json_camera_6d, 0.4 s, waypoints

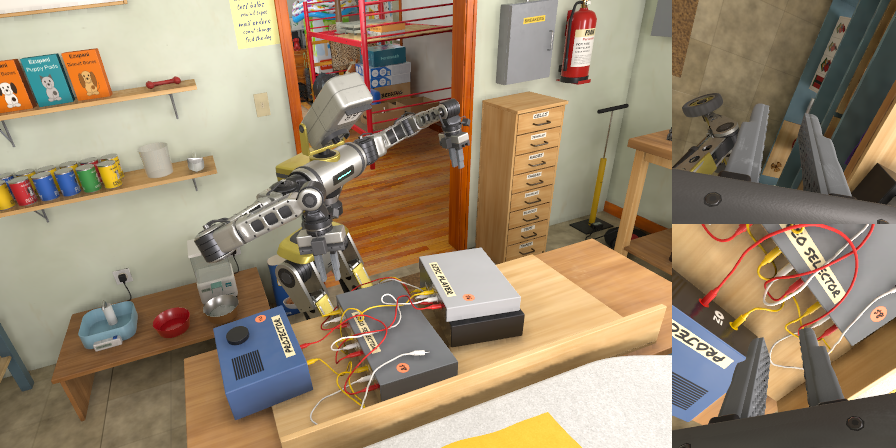R -14 127 1113, 20 92 34, 96 -13 -23, 24. L 452 -222 1668, 26 88 40, 43 27 -86, 25. Base. Camera 897, -10 -88 -47
{"right": {"position": [-0.014, 0.127, 1.113], "rotation": [0.173, -0.370, 0.913, 0.964, -0.126, -0.234], "gripper": 0.024}, "left": {"position": [0.452, -0.222, 1.668], "rotation": [0.863, -0.399, 0.310, 0.433, 0.268, -0.861], "gripper": 0.025}, "base": [0.000, 0.000, 0.000]}

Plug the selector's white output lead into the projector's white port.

{"right": {"position": [-0.014, 0.127, 1.113], "rotation": [0.174, -0.371, 0.912, 0.964, -0.126, -0.235], "gripper": 0.024}, "left": {"position": [0.452, -0.222, 1.667], "rotation": [0.863, -0.399, 0.310, 0.433, 0.268, -0.860], "gripper": 0.025}, "base": [0.000, 0.000, -0.137]}
